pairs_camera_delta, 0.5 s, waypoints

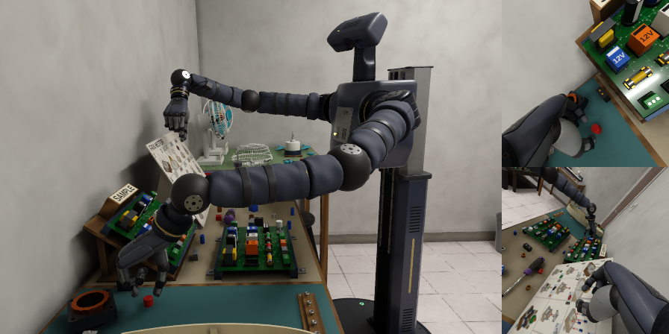R -230 -102 1148, 3 98 21, -2 21 -98, 8, tips 15 31 124, 15 63 126, 7 44 74, -10 40 66, -21 39 59. L -203 237 649, 3 98 21, 100 -2 -2, 15, tips 15 -26 124, 15 -67 125, 7 -44 74, -10 -40 66, -21 -39 60. Base. Camera 401, -3 -98 -21

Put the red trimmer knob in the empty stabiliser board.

R: position x=+0 y=+0 z=+0 thumb thumb_x=+0 thumb_y=+0 thumb_z=+0 index index_x=+0 index_y=+0 index_z=+0 middle middle_x=+0 middle_y=+0 middle_z=+1 ring ring_x=+0 ring_y=+0 ring_z=+1 little little_x=+0 little_y=+0 little_z=+0 | L: position x=+1 y=+19 z=+12 rotation rx=-0.1 ry=-0.1 rz=+0.0 grip=-5 thumb thumb_x=+0 thumb_y=-5 thumb_z=+0 index index_x=+0 index_y=+4 index_z=+0 middle middle_x=+0 middle_y=+0 middle_z=+0 ring ring_x=+0 ring_y=+0 ring_z=-1 little little_x=+0 little_y=+0 little_z=+0 | base forward=+0 left=+0 turn_left=+0.0
